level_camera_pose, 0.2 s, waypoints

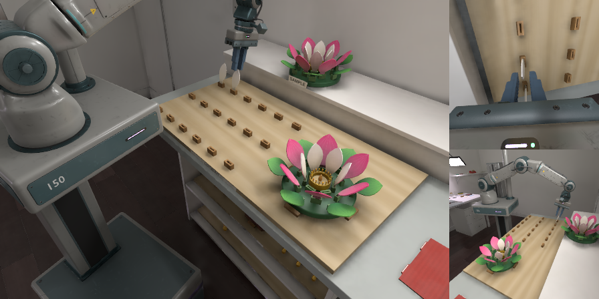R 36 434 993, -17 97 -16, -75 -23 -62, 18. Base. Camera 549, -1 63 77, 100 2 0
R509609498483597484425477438018 B500500500

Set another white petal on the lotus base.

R508612498483597484426477437018 B499500500
